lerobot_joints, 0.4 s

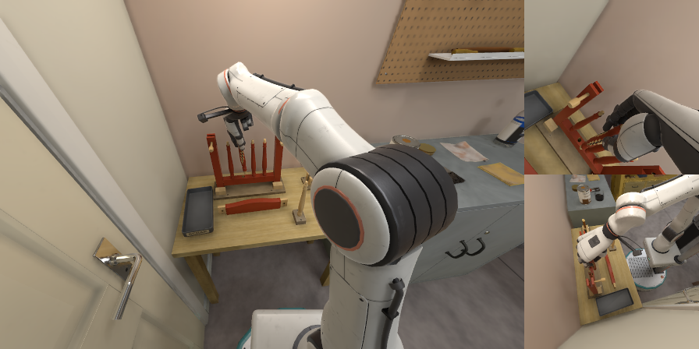R joints -25 10 85 -30 57 -10, 663 242 281, 8 -18 -98, 93 37 1, 5, tips 22 55 176, 35 85 179, 9 78 176, -14 61 80, -31 59 72. Torso joints 366. Base. Head 0 41. Camera 26 157 680, 75 0 -66, 0 -100 0
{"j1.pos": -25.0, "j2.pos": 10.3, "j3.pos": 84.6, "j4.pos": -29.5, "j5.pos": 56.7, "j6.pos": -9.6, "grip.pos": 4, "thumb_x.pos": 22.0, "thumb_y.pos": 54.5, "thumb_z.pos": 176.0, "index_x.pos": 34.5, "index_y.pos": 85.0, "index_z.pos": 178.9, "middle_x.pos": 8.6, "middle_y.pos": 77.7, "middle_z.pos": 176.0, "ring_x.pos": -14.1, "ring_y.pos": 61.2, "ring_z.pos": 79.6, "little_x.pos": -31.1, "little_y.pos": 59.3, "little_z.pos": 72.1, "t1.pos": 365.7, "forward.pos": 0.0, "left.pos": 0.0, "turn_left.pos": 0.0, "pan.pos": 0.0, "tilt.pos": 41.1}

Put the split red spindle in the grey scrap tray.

{"j1.pos": -27.6, "j2.pos": -0.5, "j3.pos": 97.4, "j4.pos": -24.1, "j5.pos": 51.0, "j6.pos": -16.5, "grip.pos": 0, "thumb_x.pos": 23.2, "thumb_y.pos": 57.3, "thumb_z.pos": 175.3, "index_x.pos": 32.5, "index_y.pos": 76.1, "index_z.pos": 177.0, "middle_x.pos": 9.5, "middle_y.pos": 81.6, "middle_z.pos": 177.9, "ring_x.pos": -14.6, "ring_y.pos": 60.9, "ring_z.pos": 79.7, "little_x.pos": -30.4, "little_y.pos": 59.0, "little_z.pos": 72.7, "t1.pos": 365.7, "forward.pos": -0.1, "left.pos": 0.0, "turn_left.pos": 0.0, "pan.pos": -0.1, "tilt.pos": 41.1}
